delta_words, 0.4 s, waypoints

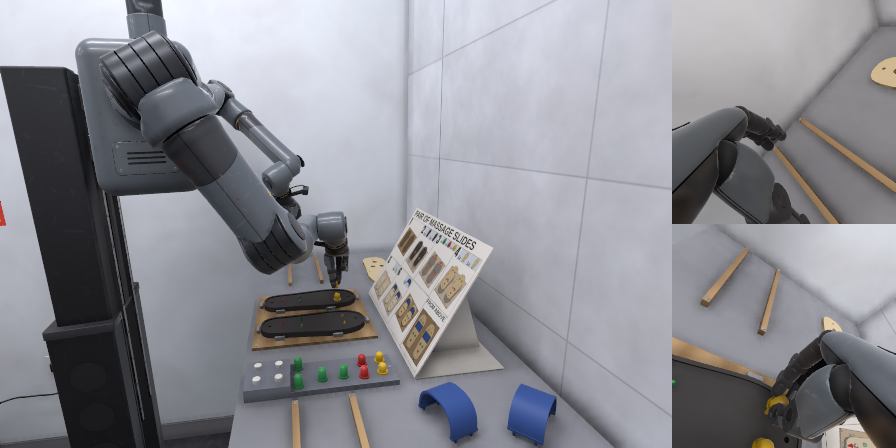R -19 416 1032, 0 100 0, 13 0 99, 6, tips 17 35 123, 25 58 125, 6 58 124, -13 42 57. L -154 308 1222, 0 100 0, -13 0 -99, 96, tips 17 12 122, 29 -106 124, 6 -107 125, -13 -40 67. Base. Camera 479, -1 23 97, 100 3 0

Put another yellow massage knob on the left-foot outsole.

R down 7 tipaway 1 close 6t500513496i499494498m500493497r500499500 L up 1 near 1t500500500i500500500m500500500r500500500 B500500500
